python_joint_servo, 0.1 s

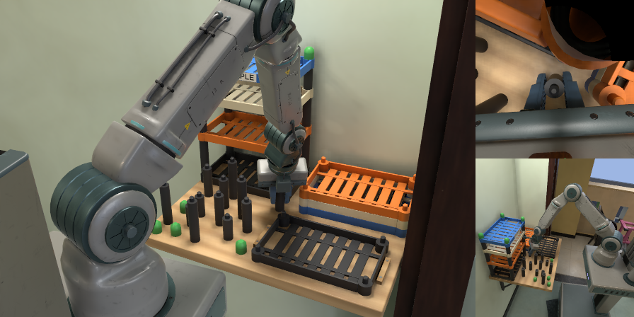R joints 25 50 14 109 16 9 -56, 574 -88 793, 31 14 -94, 40 -91 0, 22. Torso joints 523. Base. Camera -438 -396 1473, 81 33 -47, 37 -93 -3
arm.servo_j([0.436, 0.867, 0.236, 1.894, 0.276, 0.156, -0.985])
arm.gripper.move(0.022)
torso.move(0.523)
base.move(0.000, 0.000, 0.000)

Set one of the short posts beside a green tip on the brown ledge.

arm.servo_j([0.436, 0.843, 0.235, 1.903, 0.275, 0.170, -0.980])
arm.gripper.move(0.000)
base.move(0.000, 0.000, 0.001)
